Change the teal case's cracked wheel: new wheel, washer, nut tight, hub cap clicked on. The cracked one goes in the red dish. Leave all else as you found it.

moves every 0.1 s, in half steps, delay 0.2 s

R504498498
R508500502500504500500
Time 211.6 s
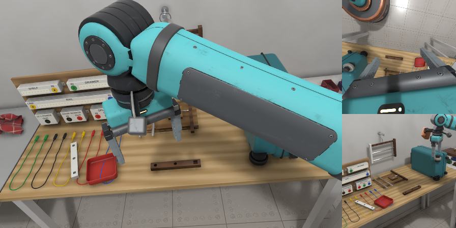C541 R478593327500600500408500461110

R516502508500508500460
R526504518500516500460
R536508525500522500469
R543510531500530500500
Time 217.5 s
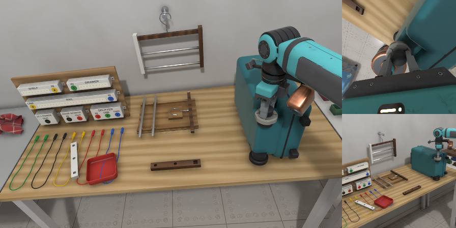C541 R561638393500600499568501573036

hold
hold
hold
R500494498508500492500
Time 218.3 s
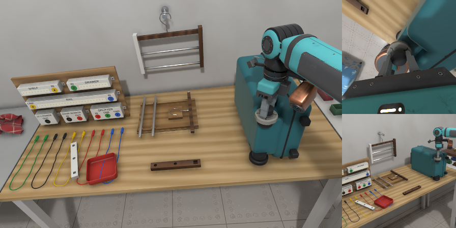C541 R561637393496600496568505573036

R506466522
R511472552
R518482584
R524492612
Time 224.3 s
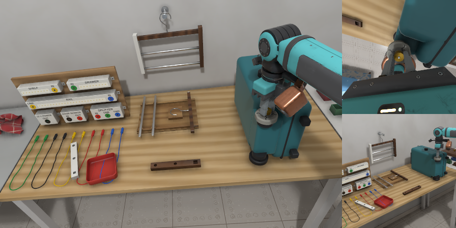C541 R561636393500600500585500553025

R500498498500364500500
R500498498500364500500
R500498498500366500500
R500498498500366500500
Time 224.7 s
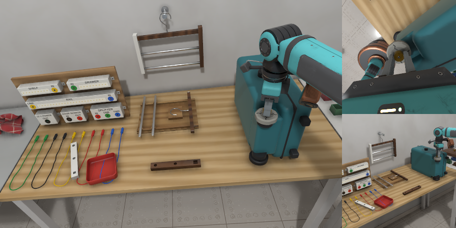C541 R561636393500600500529500596025

R500498498502366500500
R500498498502366500500
R500498498500366500500
R500498498500366500500
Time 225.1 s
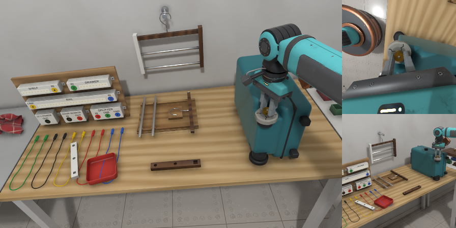C541 R561636393500600500449500586025

R500498498500366500500
R500498498502366502500
R500498498500366502500
R500498498500366502500
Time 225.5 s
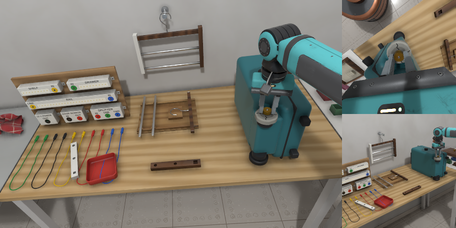C541 R561636393500600500402500520025

R502498498500366500500
R502498498500366502500
R502498498500366502500
R502498498500366502500
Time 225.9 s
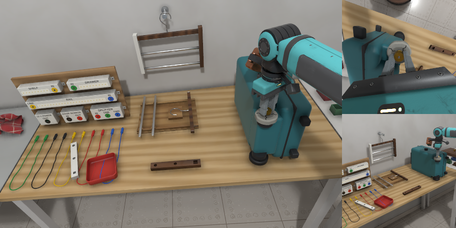C541 R561636393500600500419500441025

R502498498500366500500
R502498498500366500500
R502498498500366500500
R502498498500366500500
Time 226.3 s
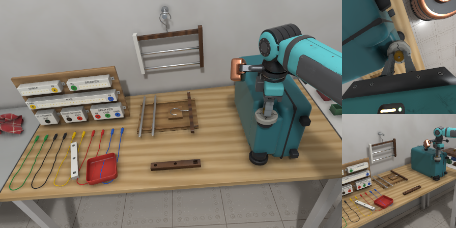C541 R561636393500600500488500401025

R502498498500366500500
R502498498500366500500
R502498498500366500500
R502498498500366500500
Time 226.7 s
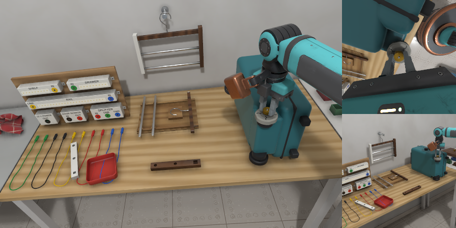C541 R561636393500600500565500424025

R502498498500392500500
R502498498500436500500
R502498498500474500500
hold
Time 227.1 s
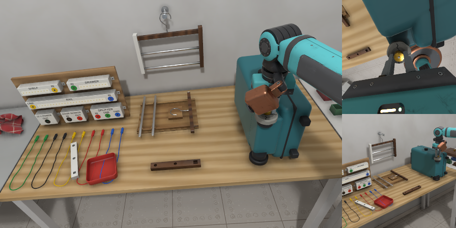C541 R561636393500600500600500493025

hold
hold
R500498498500502500510
R500498498500502500508
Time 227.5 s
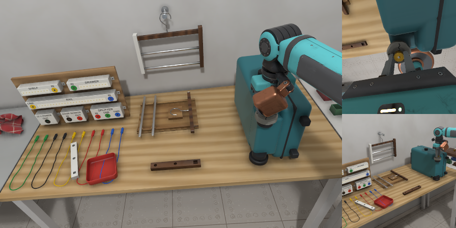C541 R561636393500600500600500505025

hold
hold
R502498498500524500500
R502498498500564500500
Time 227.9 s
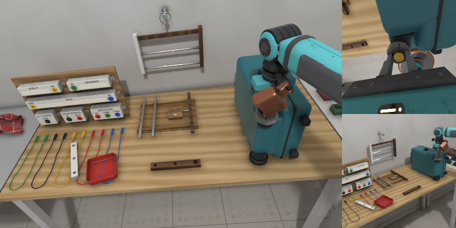C541 R561636393500600500600500505033

R500498498500602500500
R500498498500622500500
R500498498500626500500
R500498498500628500500
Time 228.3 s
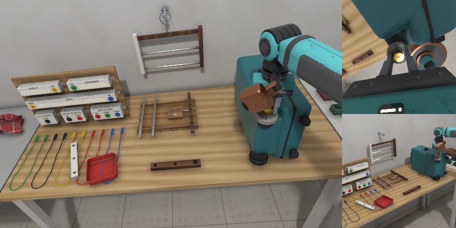C541 R561636393500600500593500464033

R500498498500628500500
R500498498502628500500
R502498498502626500500
R502498498502626500500
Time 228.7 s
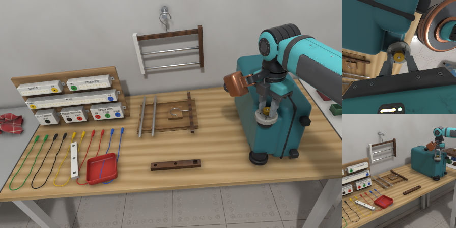C541 R561636393500600499549499413033

R500498498500626500500
R500498498500628500500
R500496498500628500500
R500496498502628500500
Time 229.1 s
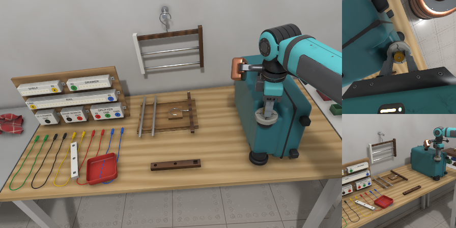C541 R561636393500600500464500407033

R500498498502626500500
R500498498500626500500
R500498498500626500500
R500498498500628498500
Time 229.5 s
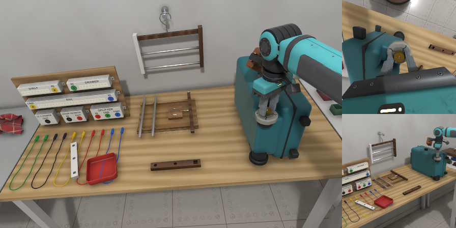C541 R561636393500600500409500460033

R500498498500628498500
R500498498500626500500
R500498498500626500500
R502498498500626500500
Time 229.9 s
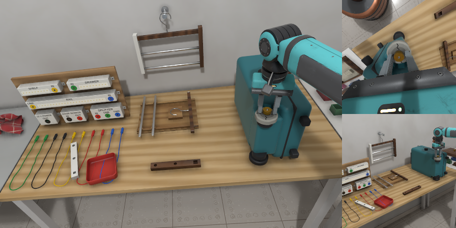C541 R561636393500600500407500536033

R502498498500628500500
R500498498500628500500
R500496498498628500500
R500496498498626500500
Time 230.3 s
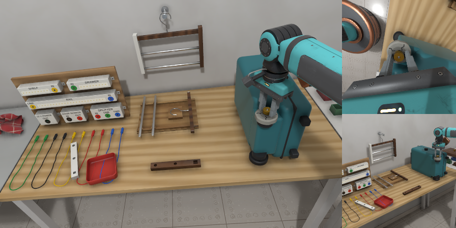C541 R561636393500600501460499591033

R500498498498626500500
R500498498500626500500
R500498498500604500500
R500498498500562500500
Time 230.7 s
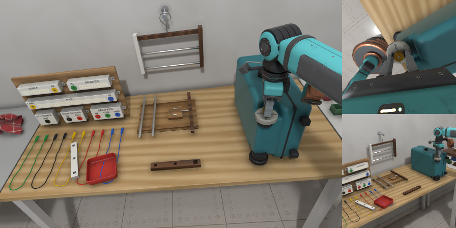C541 R561636393500600500536500593033

hold
hold
R502498498500500500467
hold
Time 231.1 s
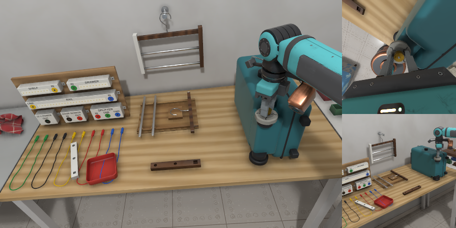C541 R561636393500600500568500574033

hold
hold
R500498498500476500500
R500498498500434500500
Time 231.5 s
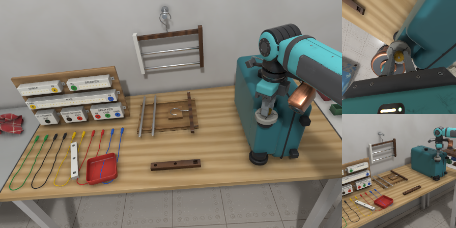C541 R561636393500600500567500574025

R500498498500396500500
R500498498500378500500
R500498498500374500500
R502498498500374500500
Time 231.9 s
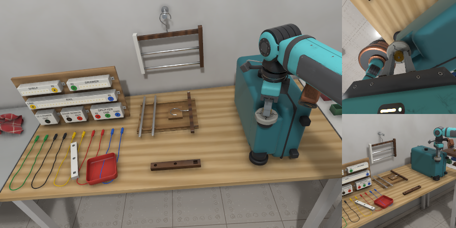C541 R561636393500600500531500595025

R502498498500374500500
R502498498500374500500
R500498498500372500500
R500498498502372500500
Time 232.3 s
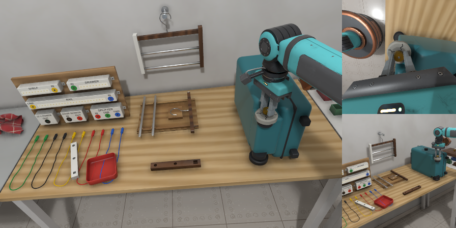C541 R561636393500600500456500590025

R500498498502372500500
R500496498502374500500
R500496498500374500500
R500498498500374500500
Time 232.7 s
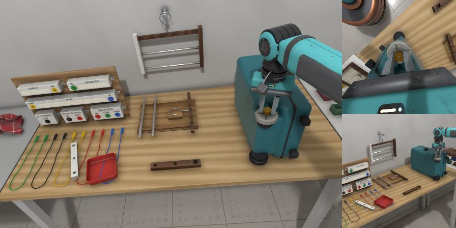C541 R561636393500600500405500532025

R500498498500372500500
R500498498500372502500
R500496498500372502500
R500496498500374502500
